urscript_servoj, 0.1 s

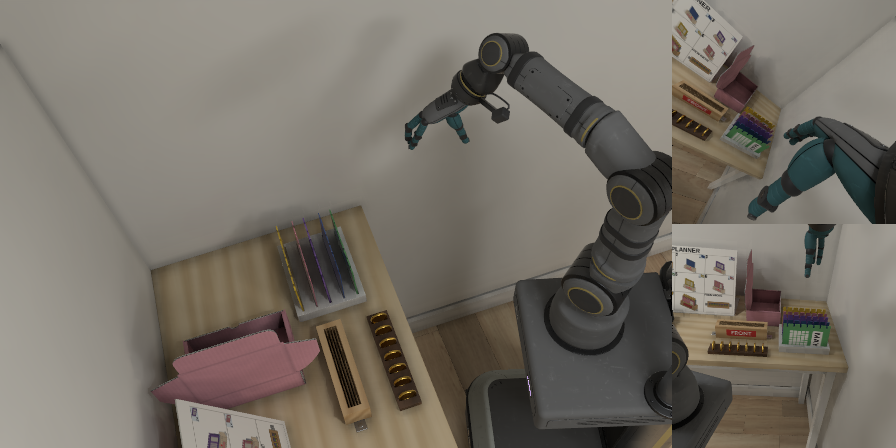R joints 39 -10 -17 97 29 72 -60, 321 -244 1216, 0 0 -100, 100 0 0, 81, tips 13 -10 103, 18 89 104, 3 90 105. Torso joints 572. Base. Camera 397 610 2195, 10 -57 -82, -99 0 -12
servoj([0.6842, -0.1758, -0.2914, 1.6985, 0.4985, 1.2593, -1.0504])
rq_move(0)
set_thumb([0.013, -0.010, 0.103])
set_index([0.018, 0.089, 0.104])
set_middle([0.003, 0.090, 0.105])
set_torso([0.572])
set_base([0.000, 0.000, 0.0000])

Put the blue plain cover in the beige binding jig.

servoj([0.6841, -0.1771, -0.2910, 1.6992, 0.4985, 1.2596, -1.0496])
set_base([0.009, -0.024, 0.1163])
